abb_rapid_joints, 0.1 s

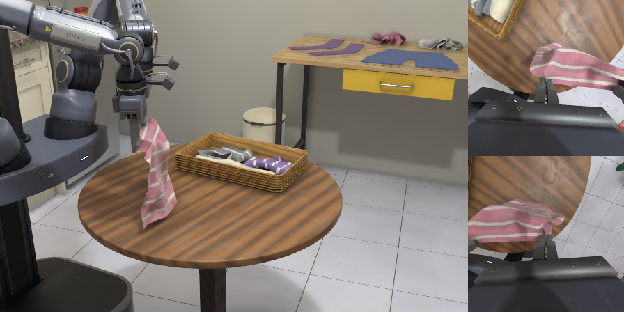R joints -10 33 16 87 -29 72 6, 487 -96 228, 0 0 -100, 50 -87 0, 2. L joints -17 28 18 100 -27 67 78, 409 45 228, 0 -1 -100, 50 -86 1, 2. Torso joints 440. Camera 1275 -1134 731, -42 82 -39, 89 45 0
T_ROB_R: MoveAbsJ [-9.8,33.3,16.1,86.7,-28.7,71.9,5.6], vmax, fine, tool0;
T_ROB_R: g_MoveTo 2.0;
T_ROB_L: MoveAbsJ [-17.4,27.7,17.7,99.7,-26.7,67.5,77.5], vmax, fine, tool0;
T_ROB_L: g_MoveTo 2.0;
Set_torso [440.4];

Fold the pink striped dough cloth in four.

T_ROB_R: MoveAbsJ [-11.5,31.0,15.4,86.8,-27.1,73.9,11.4], vmax, fine, tool0;
T_ROB_R: g_MoveTo 0.0;
T_ROB_L: MoveAbsJ [-16.1,26.4,19.0,97.4,-26.6,71.2,69.8], vmax, fine, tool0;
T_ROB_L: g_MoveTo 0.0;
